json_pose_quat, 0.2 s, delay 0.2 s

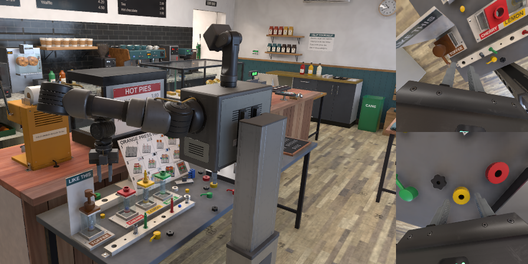R 383 -380 43, 0 0 -100, 70 -71 0, 58. L 402 322 273, 0 1 -100, -63 -78 -1, 28. Base. Camera -675 1013 856, 62 -73 -29, -75 -66 3
{"right": {"position": [0.383, -0.380, 0.043], "rotation": [0.001, -0.925, -0.379, 0.000], "gripper": 0.058}, "left": {"position": [0.402, 0.322, 0.273], "rotation": [0.003, -0.943, 0.332, 0.000], "gripper": 0.028}, "base": [0.000, 0.000, 0.000]}

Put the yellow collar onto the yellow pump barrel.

{"right": {"position": [0.384, -0.379, 0.019], "rotation": [-0.002, -0.925, -0.379, -0.003]}, "left": {"position": [0.403, 0.322, 0.273]}}
